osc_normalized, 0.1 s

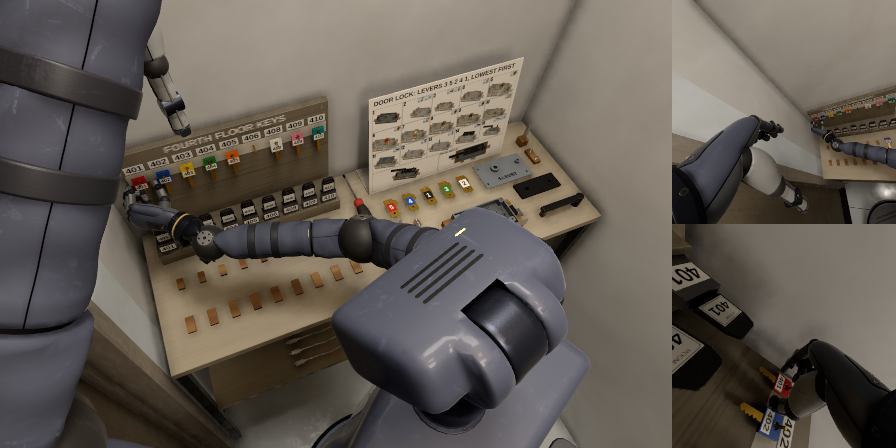R 796 -4 220, 91 -41 5, 41 91 1, 23, tips 14 20 125, 15 73 126, 7 44 74, -10 40 66, -21 39 59. L 412 48 762, 0 0 -100, -100 0 0, 96, tips 15 12 123, 21 -106 124, 4 -106 125, -13 -107 122, -28 -104 102. Base. Camera 53 176 1061, 37 -40 -84, -73 -69 1

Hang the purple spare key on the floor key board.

[-0.029, 0.014, 0.005, 0.000, 0.000, 0.000, 0.52, 0.000, 0.000, 0.000, 0.000, 0.000, 0.000, 0.000, 0.000, 0.000, 0.000, 0.000, 0.000, -0.001, 0.000, 0.006, 0.000, 0.000, 0.000, 0.000, 0.000, 0.000, -1.00, 0.000, 0.000, 0.000, 0.000, 0.000, 0.000, 0.000, 0.000, 0.000, 0.000, 0.000, 0.000, 0.000, 0.000, 0.000, 0.000, 0.000, 0.000]
